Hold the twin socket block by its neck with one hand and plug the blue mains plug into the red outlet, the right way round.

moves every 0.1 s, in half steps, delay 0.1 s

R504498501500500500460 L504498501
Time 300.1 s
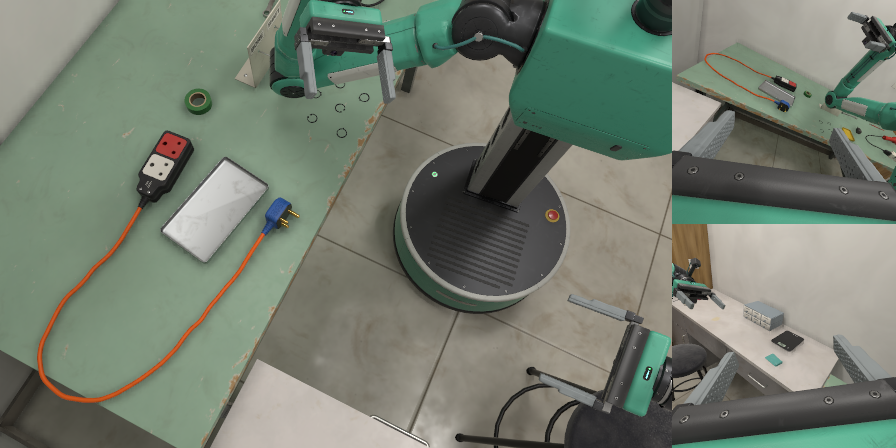C569 R506652354513517402408466482110e480731425 L579686276413524544538473589110e682738287

R502486501504500506460
R500466500510500513460
R496458499514498520460
R494466498518496526475
R490480494521494528500
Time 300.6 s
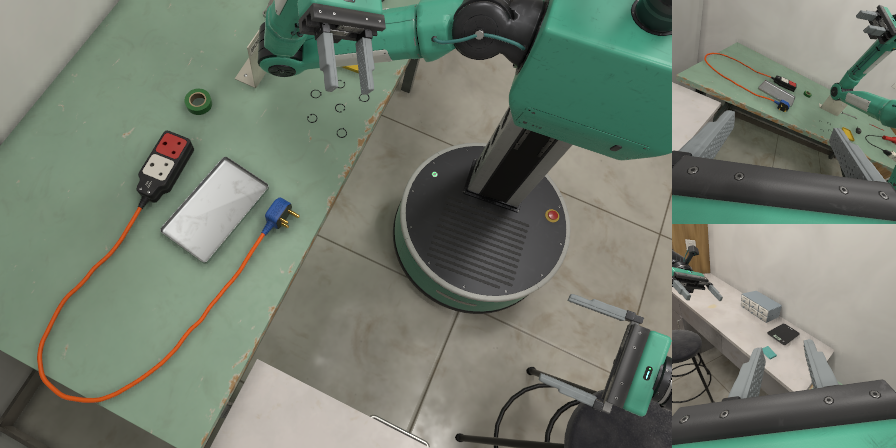C569 R505646354512526404412457478041e475719430 L579686276413524544537473589110e682738287

R488492493522494530500 L502498501
R483506489525492534500
R479518488530488538500
R477530489535484542500
R475538488537480542500
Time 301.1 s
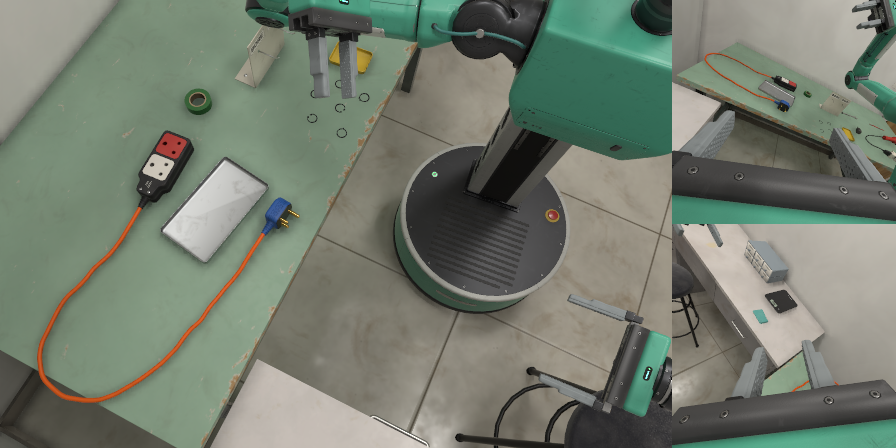C569 R499649350506555417435439455041e472692445 L578686276413524544537473589110e682738287

R473544487537478538500
R472550489537476536500
R474556490537474536500
R474560490539472532500
R474562490538470530500
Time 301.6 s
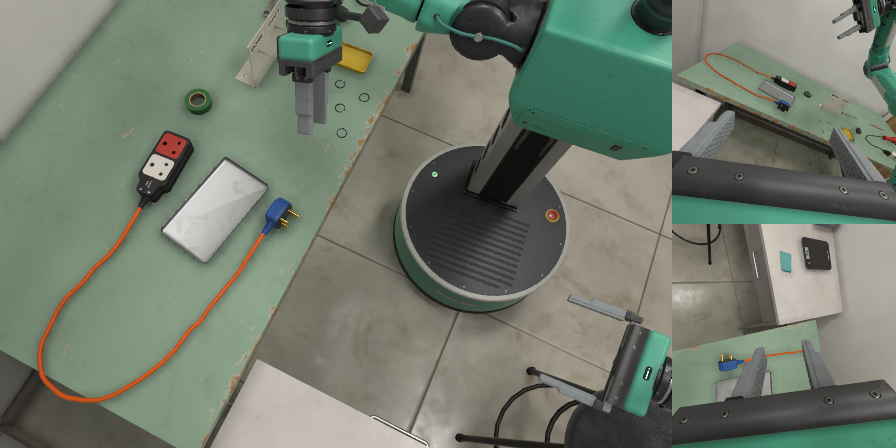C569 R492661347500579439468442425041e475673454 L578686276413524544537473589110e682738287

R472566489538468528500
R472572489540466524500
R471572491541466522500
R473576492541464521500
R475578492541464516500
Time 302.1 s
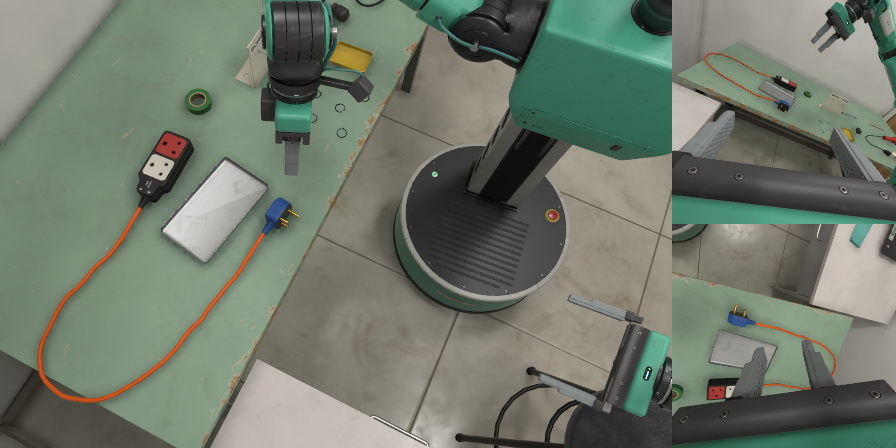C569 R483683343493596475510475404041e481646448 L578686276413524544537473589110e682738287

R475582492542462512500
R472584494541462510500
R472588494542462508500
R474594494543462504500
R474600494544462502500
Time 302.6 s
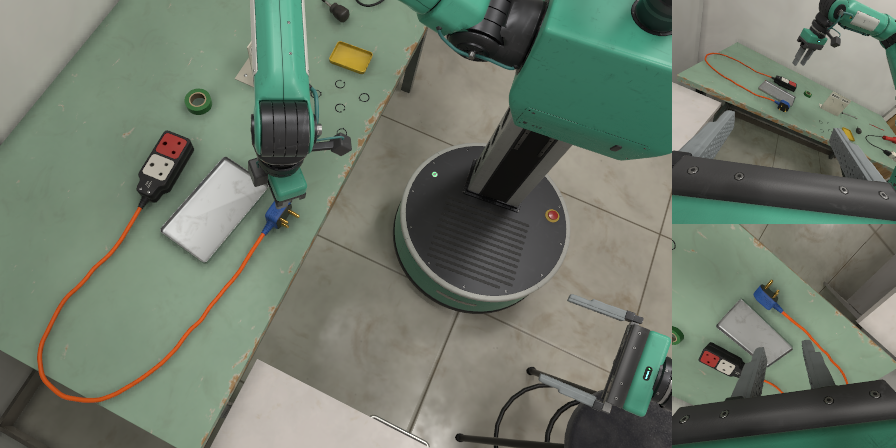C569 R476705341488599507541511410041e481636431 L578686276413524544537473589110e682738287

R474602496543464500500
R477608499543466495500
R478612500540468492500
R482610502535470492500
R487604506531476493500
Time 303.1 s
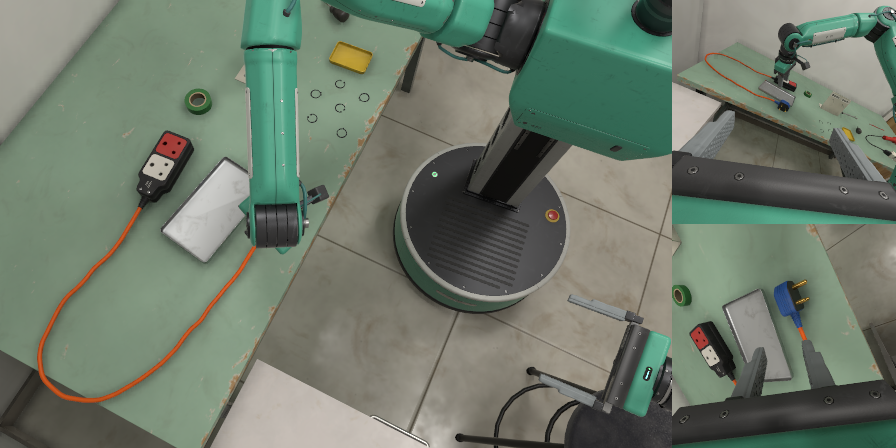C569 R468735340484590541568540438041e481638401 L579686276413524544537473589110e682738287

R493584508522482494500
R497564507515488495500
R500536506
R503512503
R504498501500500500500
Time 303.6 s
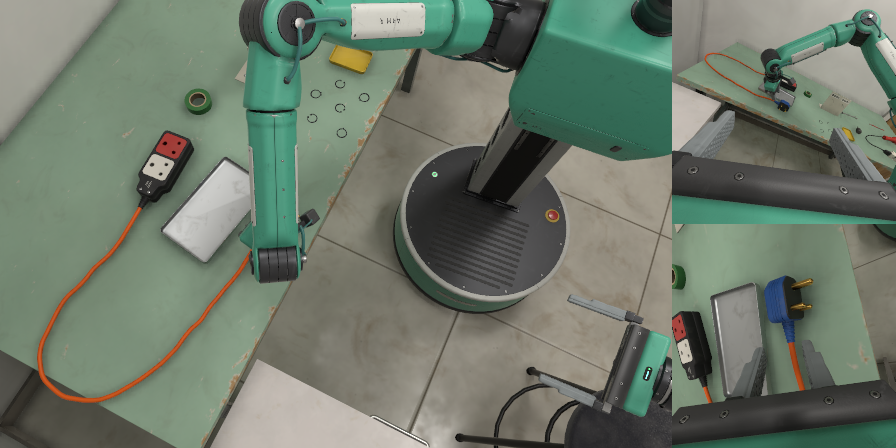C569 R466753341483583553576545454041e481648384 L578686276413524544537473589110e682738287

hold
R502498501500500500494
R501510509
R499528519
R498540527499500502500
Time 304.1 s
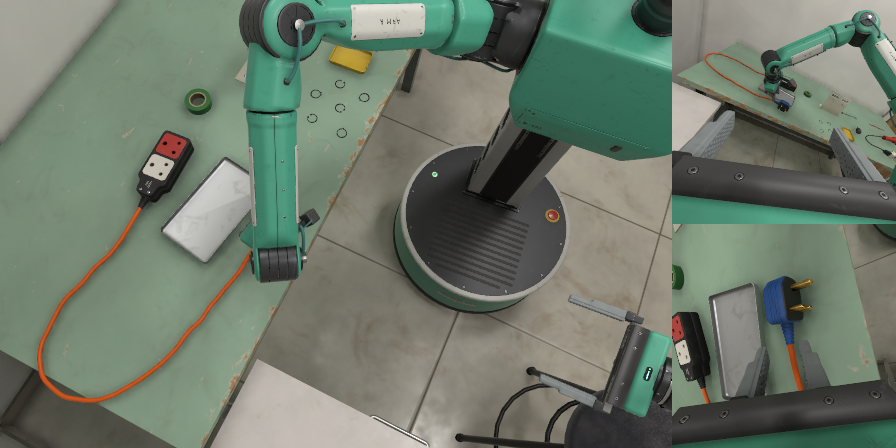C569 R466756343483583553576545454035e480649384 L579686276413524544537473589110e682738287

R496540526
R496532522
R497524518
R499514513
R502504507
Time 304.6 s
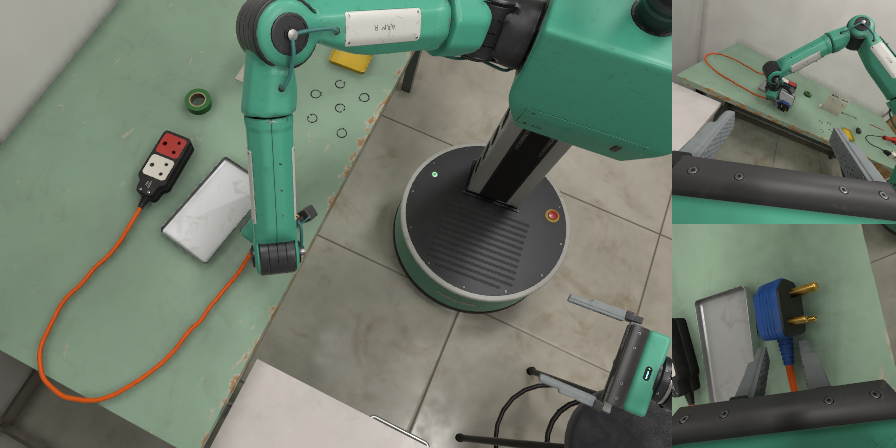C569 R465764348482583553576546454035e479653385 L578686276413524544537473589110e682738287

hold
R502496501498500499465
hold
hold
R504498501
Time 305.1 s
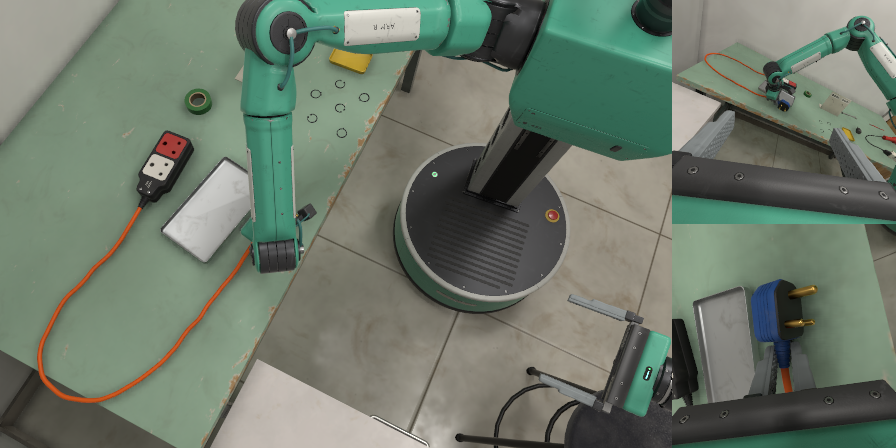C569 R465765348483583552576545453015e478653385 L578686276413524544537473589110e682738287

hold
hold
R504494500499502502500
R506474496495510502500 L499500502504494495500
R510452491490520505500 L492500503508490490500
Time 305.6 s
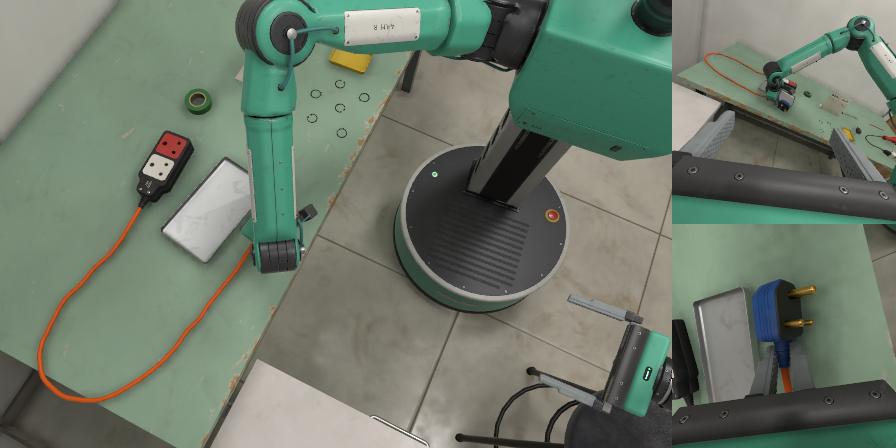C569 R465763347483584552574545451015e479652386 L578686276413525543535471589110e683738287

R515440482483534506500 L484502509511484487500
R522438472480546507500 L475504509515480484500
R526442465478552506500 L467506508517478483500
R528450462478554506500 L462508509517476483500
R529458460481556505500 L461508511517476483500
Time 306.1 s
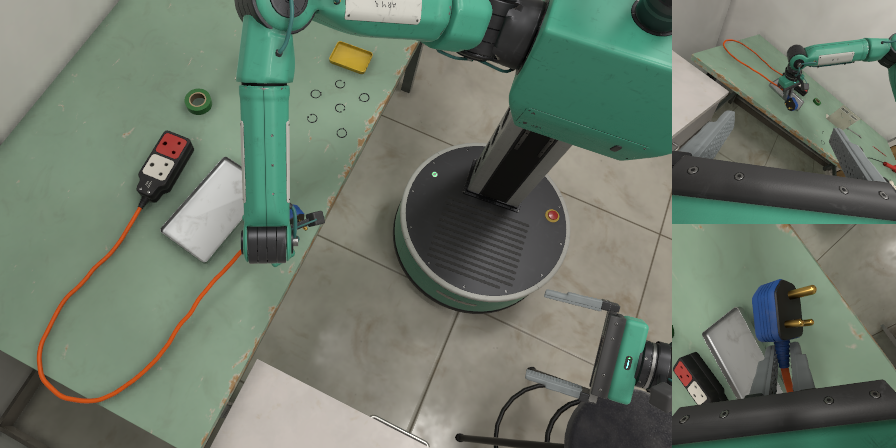C569 R470749341496591541549538421015e479646393 L571688278411531532517457588110e682735286

R531460460481556503500 L463506513517478485500
R531462459482558502500 L463508511516478487500
R531464460485558500500 L461508511516476487500
R531466460488558497500e500498506 L461506511516476487500
R529468460489558496500 L461508511515476489500
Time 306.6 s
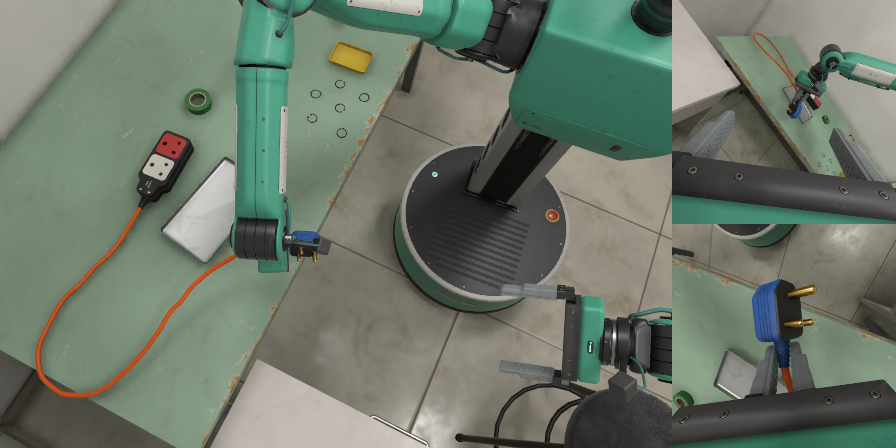C569 R478740330512596526500526403015e480642396 L560690280410540518491442581110e677732284

R529470460490558494500 L461508511514476491500
R531470459491558494500 L461508513514476491500e459498505
R531470460493558491500 L461508511516476491500
R531472460494558489500 L461510511516476493500
R529472460497558486500 L462510509514476492500
